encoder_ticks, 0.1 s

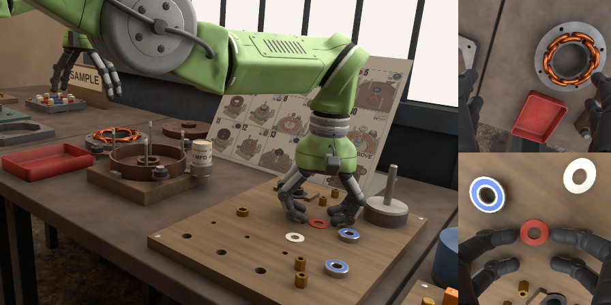R joints 13 22 26 40 34 -107 -109, 586 -312 -3, 0 0 -100, -64 76 0, 34, tips 18 -25 131, 18 25 130, -18 25 130, -18 -25 130. L joints 14 -9 73 43 130 135 -125, 511 303 125, 0 0 -100, 48 -88 0, 126, tips 18 74 147, 18 -74 147, -18 -74 147, -18 74 147. Torso joints 729. Base. Camera 17 -644 307, 69 66 -30, 70 -71 6
2193,2301,2341,2505,2434,834,808,34,18,-25,131,18,25,130,-18,25,130,-18,-25,130,2204,1941,2874,2537,3525,3580,622,126,18,74,147,18,-74,147,-18,-74,147,-18,74,147,729,0,0,2048

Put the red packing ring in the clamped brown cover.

2193,2301,2340,2505,2433,837,808,25,18,-18,131,18,20,130,-18,20,130,-18,-20,130,2204,1942,2874,2536,3525,3580,622,126,18,74,147,18,-74,147,-18,-74,147,-18,74,147,728,0,0,2048
